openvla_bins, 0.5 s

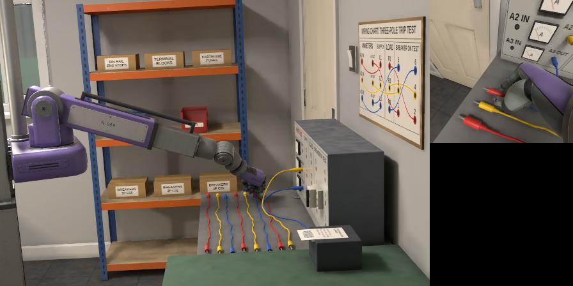R 145 176 2149, 1 76 65, 100 -2 0, 0, tips 16 35 122, 16 60 122, 6 35 83, -8 31 75, -18 32 67. Base. Camera 1391, -5 -98 -18

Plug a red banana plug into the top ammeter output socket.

129 117 120 131 148 133 0 129 130 127 129 124 127 128 126 123 128 126 123 129 128 123 128 128 128
